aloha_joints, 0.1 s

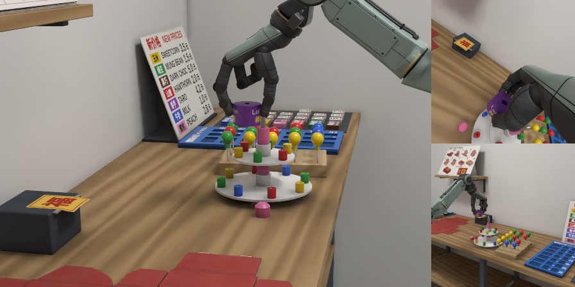R joints 1 17 109 -1 -89 1, 658 3 1058, 0 0 -100, 100 -5 0, 48, tips 19 23 149, 30 89 150, 8 89 150, -14 52 67. Torso joints 777. Base. Camera 317 1330 1324, 28 -93 -24, -96 -29 -2
[0.025, 0.302, 1.909, -0.012, -1.562, 0.024, 0.41, 0.019, 0.023, 0.149, 0.030, 0.089, 0.150, 0.008, 0.089, 0.150, -0.014, 0.052, 0.067, 0.777, 0.000, 0.000, 0.000]

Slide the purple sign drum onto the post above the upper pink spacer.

[0.121, 0.339, 1.947, 0.038, -1.638, -0.037, 0.28, 0.019, 0.031, 0.148, 0.030, 0.085, 0.149, 0.008, 0.084, 0.149, -0.013, 0.051, 0.067, 0.777, 0.000, 0.000, 0.000]
